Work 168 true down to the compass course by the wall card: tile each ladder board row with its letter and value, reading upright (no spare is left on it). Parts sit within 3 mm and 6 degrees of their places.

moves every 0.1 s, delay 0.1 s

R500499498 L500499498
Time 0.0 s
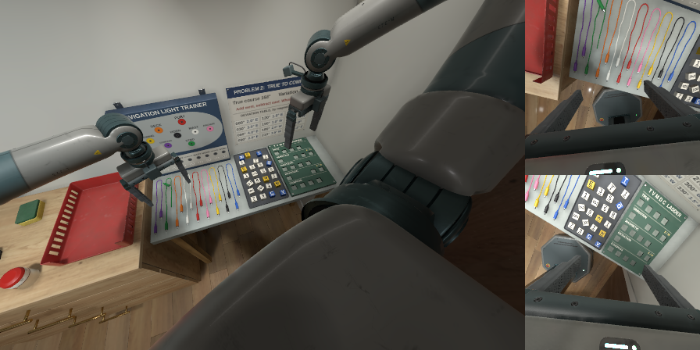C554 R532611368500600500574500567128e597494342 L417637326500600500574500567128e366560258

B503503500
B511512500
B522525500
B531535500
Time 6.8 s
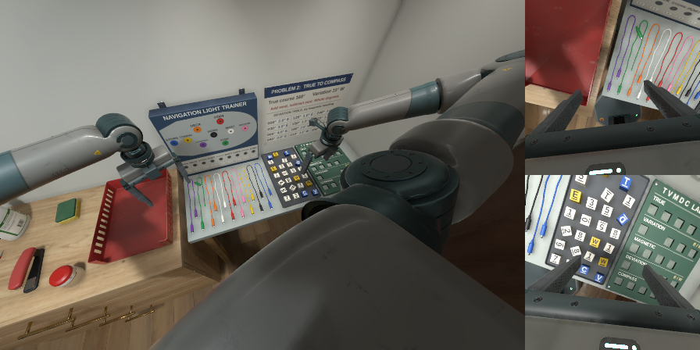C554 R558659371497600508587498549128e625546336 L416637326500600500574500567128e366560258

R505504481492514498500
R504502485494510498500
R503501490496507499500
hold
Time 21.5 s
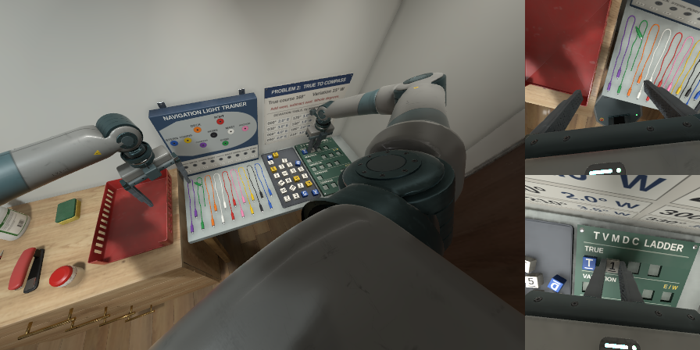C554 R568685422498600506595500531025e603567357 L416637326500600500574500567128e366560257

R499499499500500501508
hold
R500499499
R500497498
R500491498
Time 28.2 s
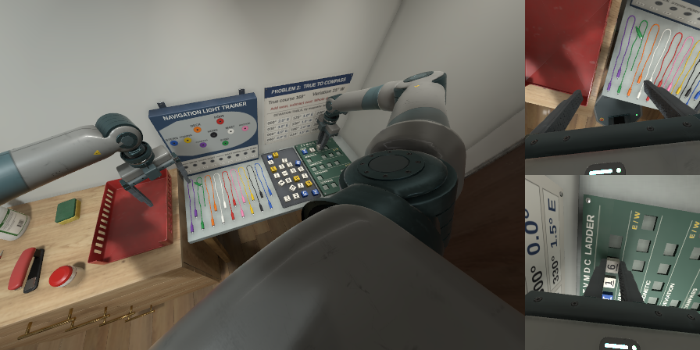C554 R579682425500600500531500405025e602566358 L416637326500600500574500567128e366560257

R500508499
R500507499
R500504499
hold
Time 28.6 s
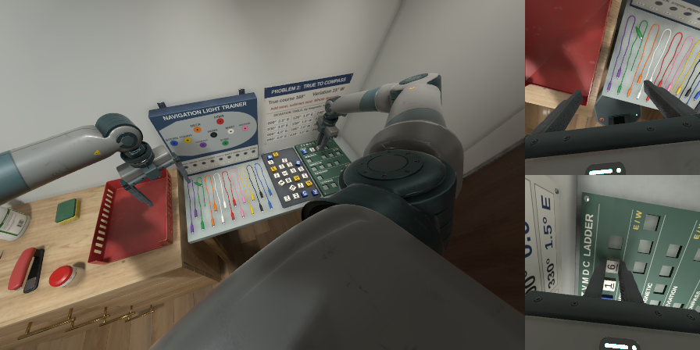C554 R579685425500600500531500405025e601568358 L416637326500600500574500567128e366560257

R500500498
hold
hold
R500500498500500500510
R500500498500500500508
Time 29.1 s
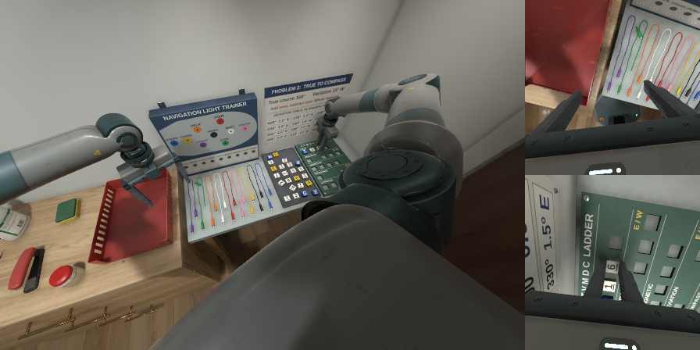C554 R579685426500600500531500405025e601568359 L416637326500600500574500567128e366560258

hold
hold
R500494498
R500486499
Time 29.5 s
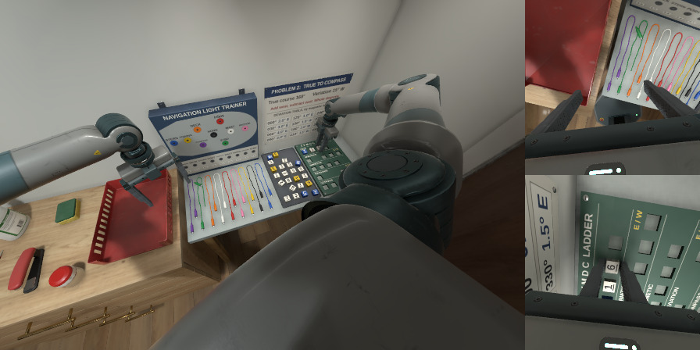C554 R579685425500600500531500405033e601568358 L416637326500600500574500567128e366560257

R498481496500499500500
R494480490500497500500
R485485477500494500500
R475489462500490500500
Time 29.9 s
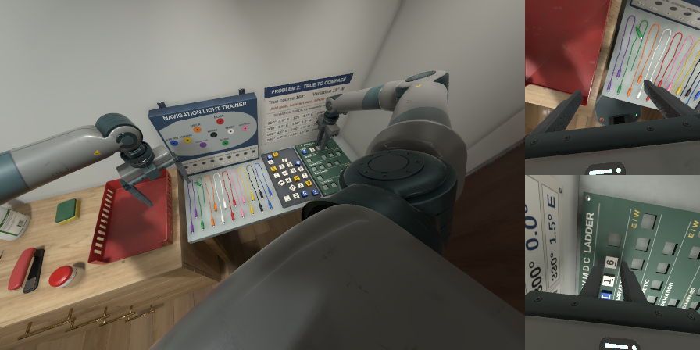C554 R578680423500600500533500406033e605564356 L416637326500600500574500567128e366560257

R466493449500486500500
R461496441500483500500
R459498438499482500500
R459498438499482501500
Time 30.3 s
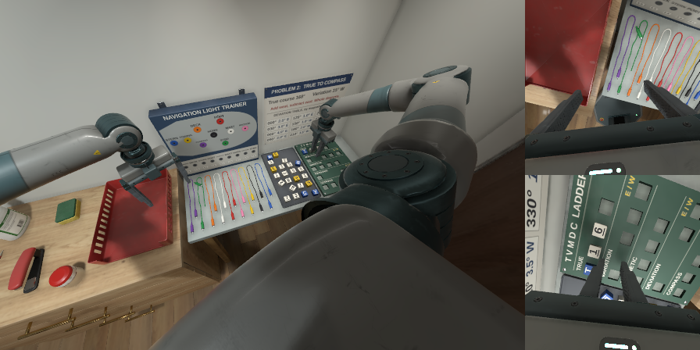C554 R566678405501600501549500413033e610560352 L416637326500600500574500567128e366560258

R459499438499483501500
R459499438499483501500
R459499437499483500500
R458498437499483500500
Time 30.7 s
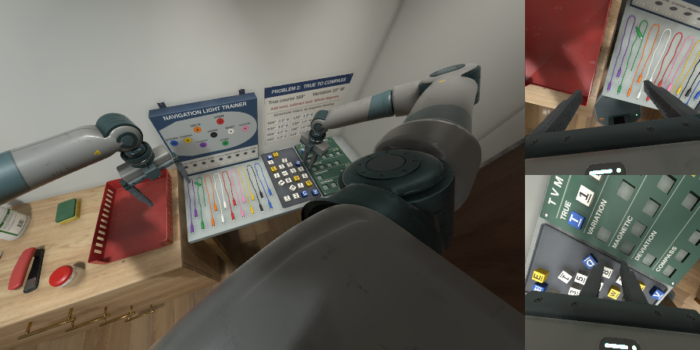C554 R552678385500600500566500425033e611559351 L416637326500600500574500567128e366560258

R459499438500483500500
R460499439500483500500
R465500447500485501500
R474501460499489501500
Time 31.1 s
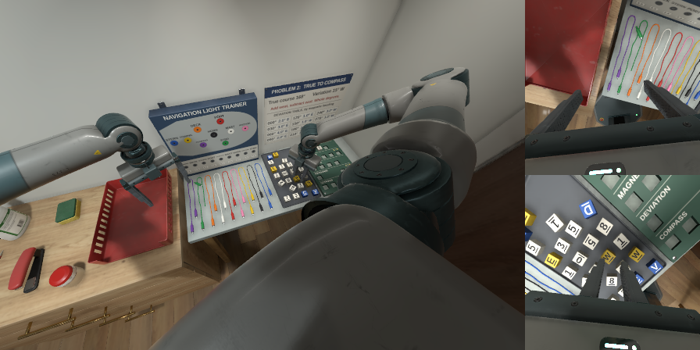C554 R539678365500600501579500439033e608563354 L416637326500600500574500567128e366560258

R484501475499493500500
R492501487
Re495499505
hold
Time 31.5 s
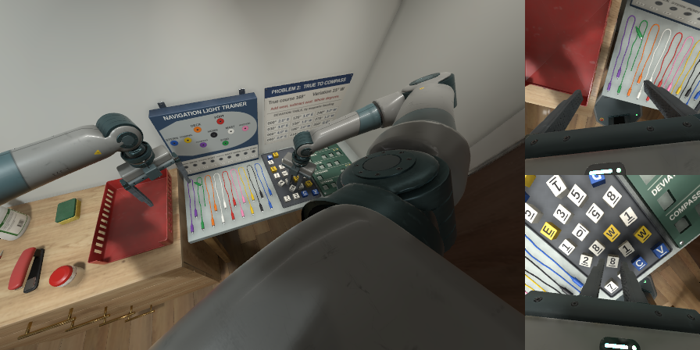C554 R535679359500600500583500444033e606565355 L417637326500600500574500567128e366560258

hold
hold
hold
R500507499
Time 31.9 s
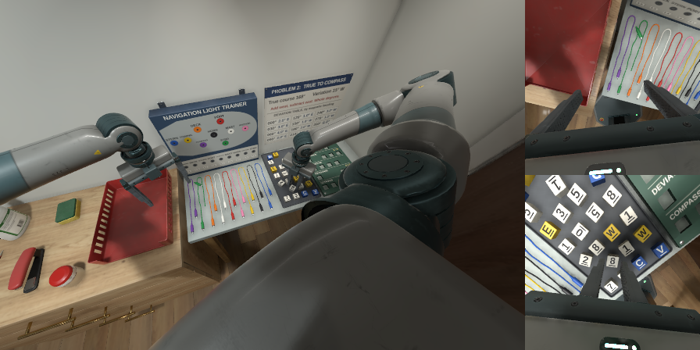C554 R535679359500600500583500444033e606565356 L417637326500600500574500567128e366560258

R501514499
R500519499
R500517499
R500511499
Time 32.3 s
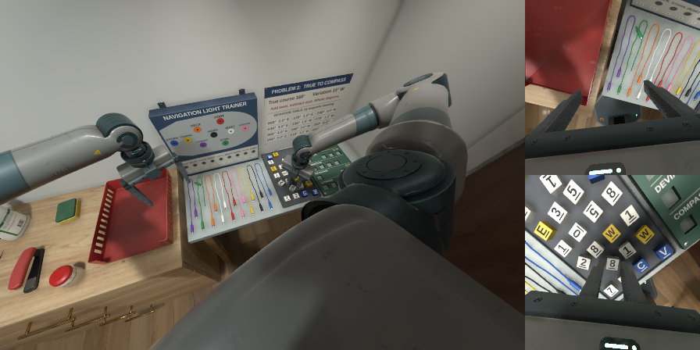C554 R535684359500600500583500444033e604567357 L417637326500600500574500567128e366560258

R500505499
hold
hold
R500499499501500500467
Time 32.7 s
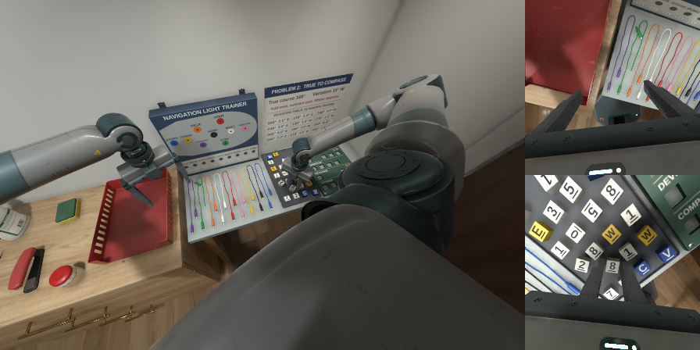C554 R535686359500600500583500444033e603568357 L417637326500600500574500567128e366560258

hold
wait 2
R500498498
R500489498
R501480499
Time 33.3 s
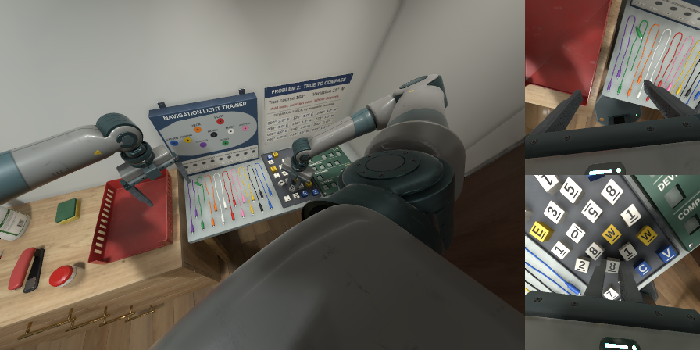C554 R535686359500600500583500444025e604568357 L417637326500600500574500567128e366560258

R504475504500498500500
R510476512500495500500
R521482525500490500500
R532488538500485500500
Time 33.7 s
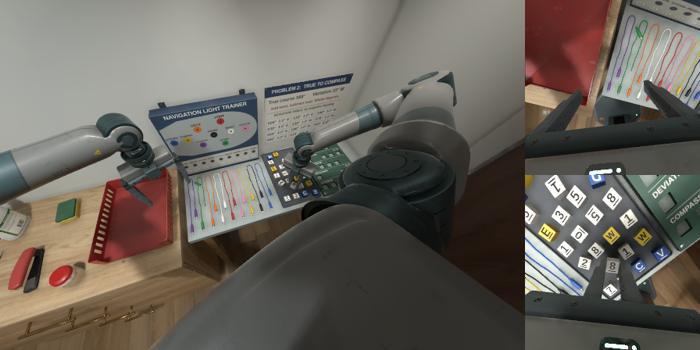C554 R537678362500600500585500447025e608563354 L417637326500600500574500567128e366560258

R540493548500482500500
R543496553500480500500
R544498555501480500500
R543498555501479500500
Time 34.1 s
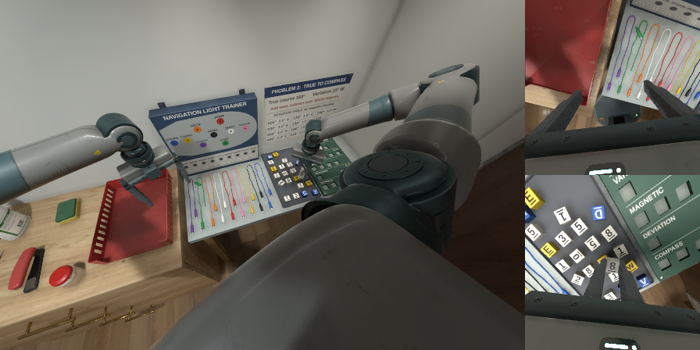C554 R549677378500600499594500465025e613558350 L416637326500600500574500567128e366560258

R545498554501479500500
R544498554501479500500
R545498554501479499500
R544499554501479499500
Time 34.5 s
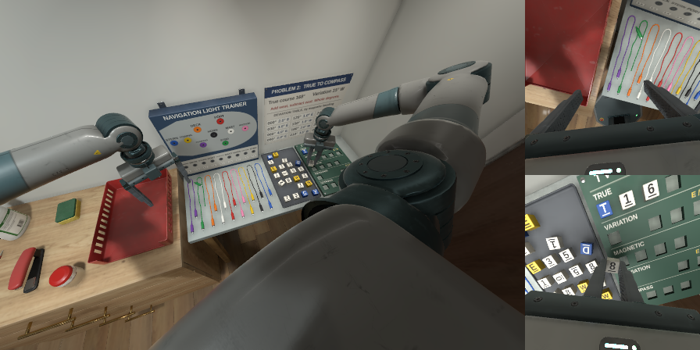C554 R564676396499600500599501488025e614557349 L416637326500600500574500567128e366560258

R544499554501479499500
R544499554501479500500
R544499553501479500500
R541500550501480499500
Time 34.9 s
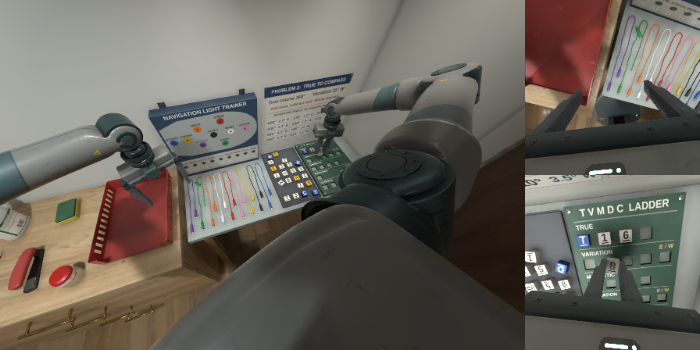C554 R579677415499600499599501512025e610560353 L416637326500600500574500567128e366560257

R532503540501484499500
R523506527501489499500
R512509514501494499500e483512511
R506509505501497499500
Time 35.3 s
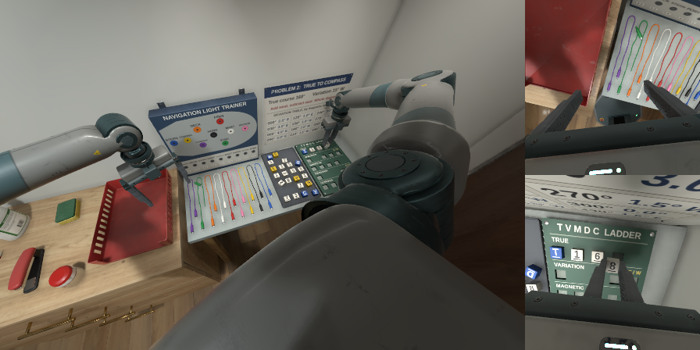C554 R589678428499600500596501529025e604566357 L416637326500600500574500567128e366560257

R501506500
hold
hold
hold
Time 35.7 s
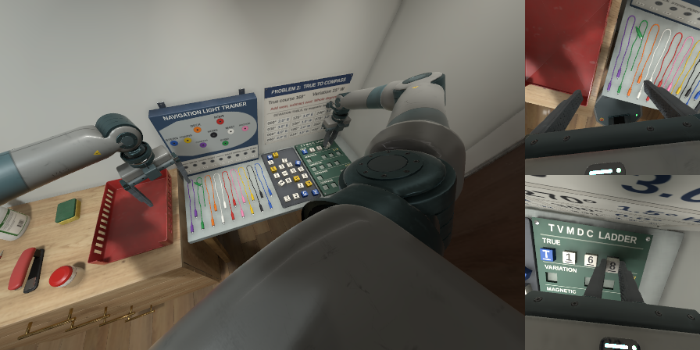C554 R590681429500600500595500531025e603566358 L416637326500600500574500567128e366560257

hold
R500501499
R500503499500499500500
R500506499
R500507499
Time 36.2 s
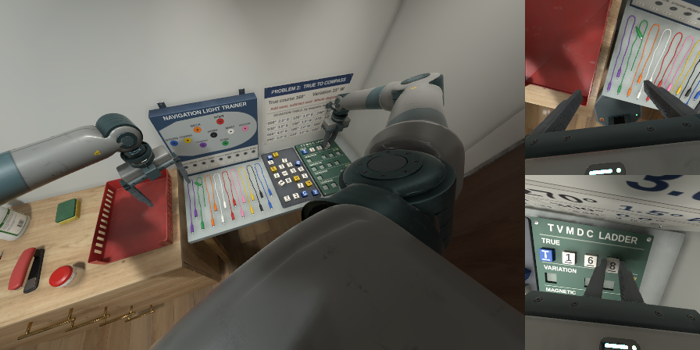C554 R590682429500600500595500531025e602567358 L416637326500600500574500567128e366560257

R500508498
R500507498
hold
R500501499
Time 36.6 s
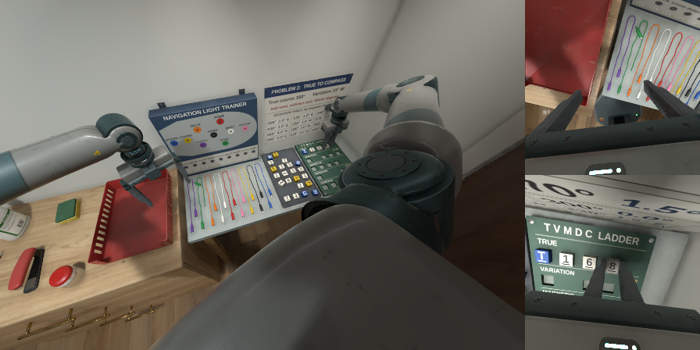C554 R590685429500600500595500531025e601569358 L416637326500600500574500567128e366560257

hold
hold
R500500499500500500510
R499500499500500500508
hold
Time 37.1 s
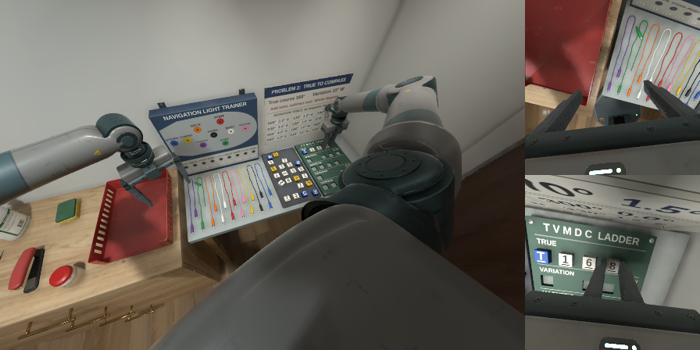C554 R590685429500600500595500531035e600570359 L416637326500600500574500567128e366560258

hold
R500496498
R500489498
R500483497
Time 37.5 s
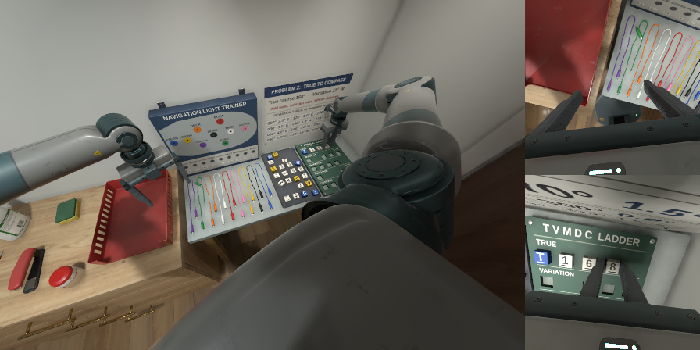C554 R590685429500600500595500531033e601569358 L416637326500600500574500567128e366560257

R497480491
R494482482
R488486465500501500500
R481491449
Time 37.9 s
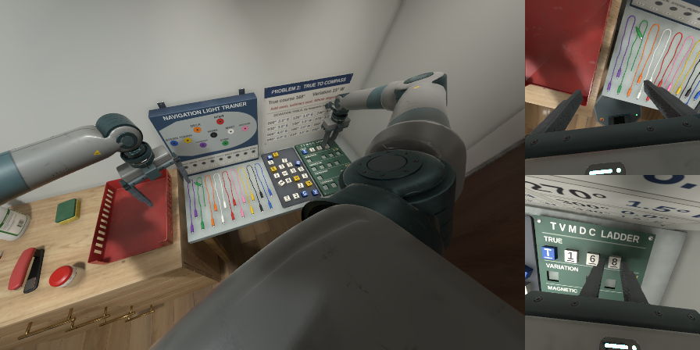C554 R589680426500600500595500531033e606564355 L416637326500600500574500567128e366560257

R476494437
R474497431500501501500
R474498429500502501500
R473499428
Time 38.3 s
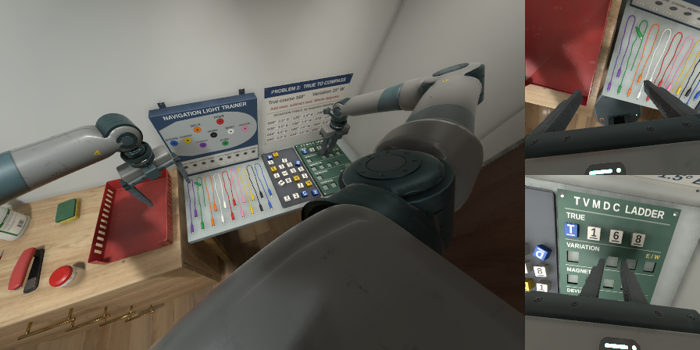C554 R581678406500600501595499530033e616555348 L416637326500600500574500567128e366560258

R473499428
R473499429499501501500
R473499429e509494490
R473499429499501500500e507497493
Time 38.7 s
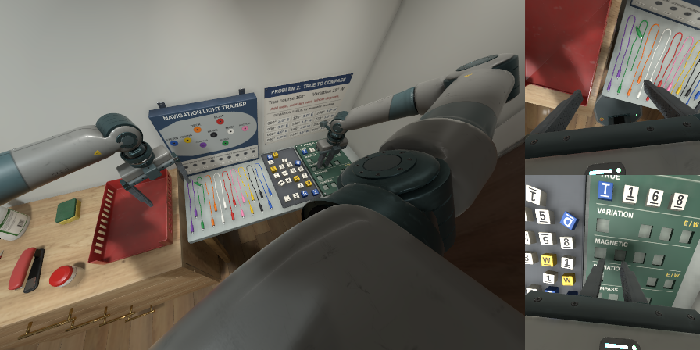C554 R573678383500600501596500529033e620550343 L416637326500600500574500567128e366560258

R474499429499501500500e505500496
R475499434499502500500
R480500447
R485502462499501501500
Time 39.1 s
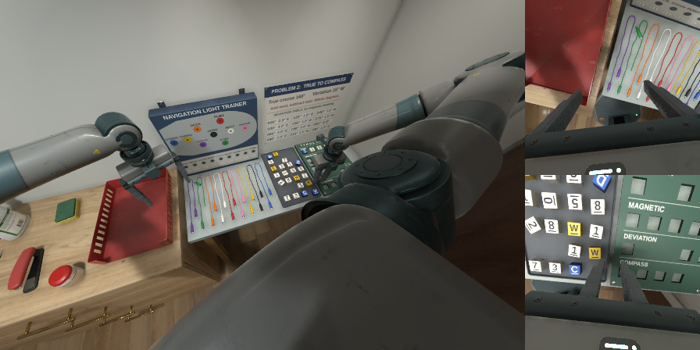C554 R564678361500600501596499527033e621550342 L416637326500600500574500567128e366560258

R492501479
hold
hold
hold
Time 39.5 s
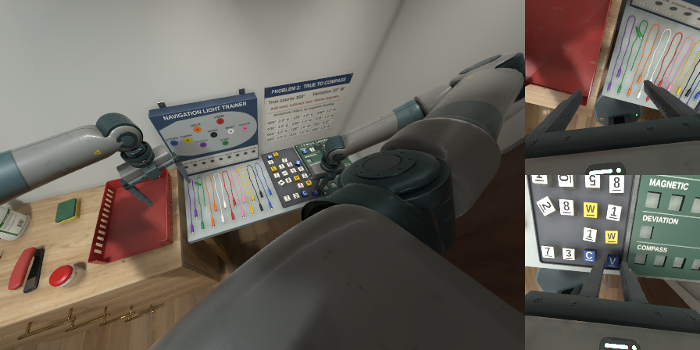C554 R561679353500600500596500527033e621551342 L416637326500600500574500567128e366560258

hold
R500507499
R501515499
R500520499
R500518499
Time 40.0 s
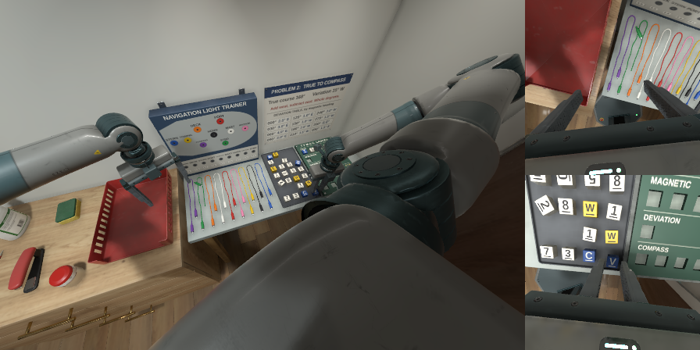C554 R561682354500600500596500527033e619553344 L416637326500600500574500567128e366560258

R500511499
R500505498
hold
hold
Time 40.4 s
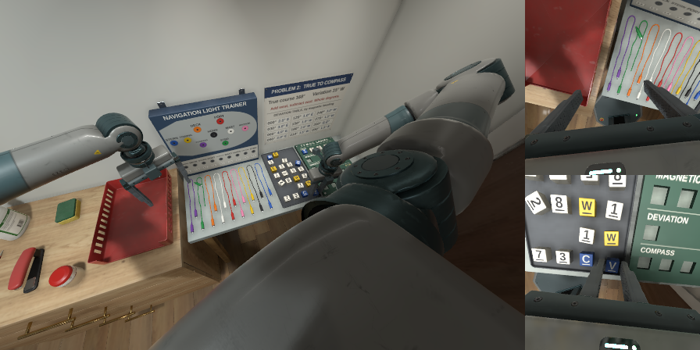C554 R561686354500600500596500527033e618555345 L416637326500600500574500567128e366560258

hold
R500499499500500500467
hold
hold
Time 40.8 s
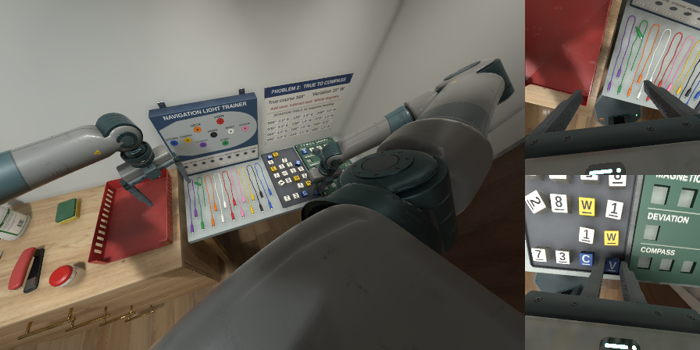C554 R561686354500600500596500527025e618555345 L416637326500600500574500567128e366560258

hold
R500498499
R500490499
R500480500
R500475505
R500475514
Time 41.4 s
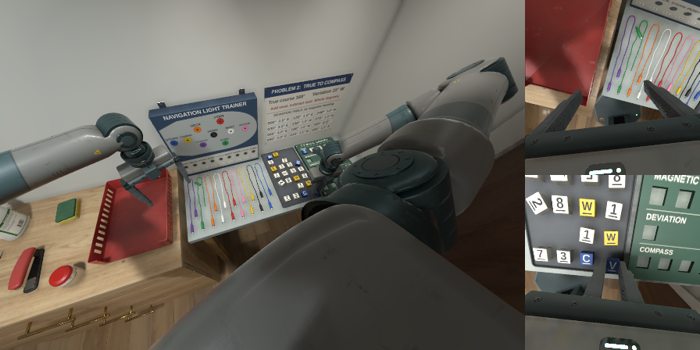C554 R562682354500600500596500527025e620552343 L416637326500600500574500567128e366560258

R500482531500499500500
R500488546
R501494558500498499500
R501496564
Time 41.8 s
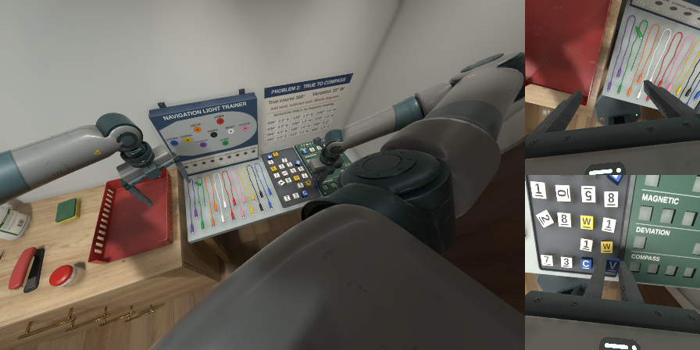C554 R562677365500600499596501528025e620551344 L416637326500600500574500567128e366560258

R501498566501498500500
R501498566
R500499564
R501500560501499500500
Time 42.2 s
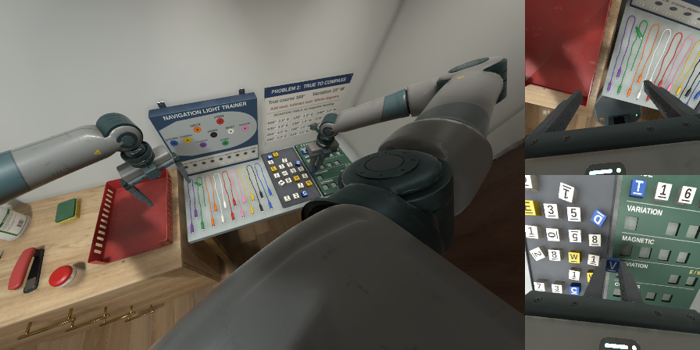C554 R562676387500600499596501529025e615556348 L416637326500600500574500567128e366560258

R500503548
R501506534501499499500
R500509518
R501509507
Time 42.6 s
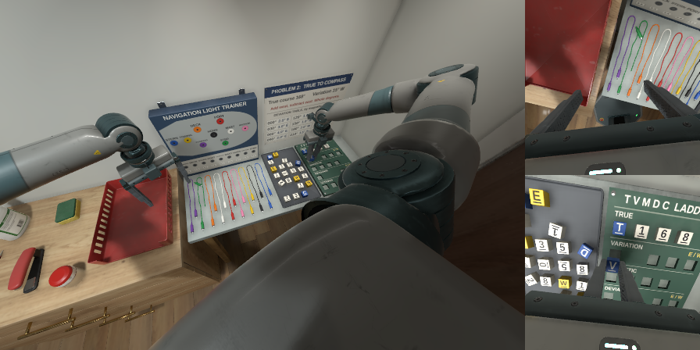C554 R562678403500600499595500530025e609561353 L416637326500600500574500567128e366560257

hold
R500503499
hold
hold
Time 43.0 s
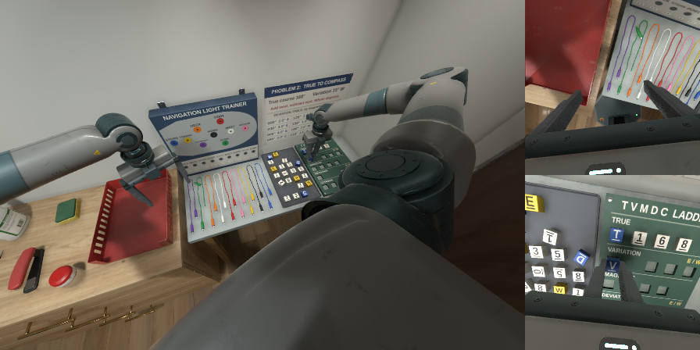C554 R562681404500600500595500531025e608562354 L416637326500600500574500567128e366560258

hold
hold
R500500498
R501503497
R500505498
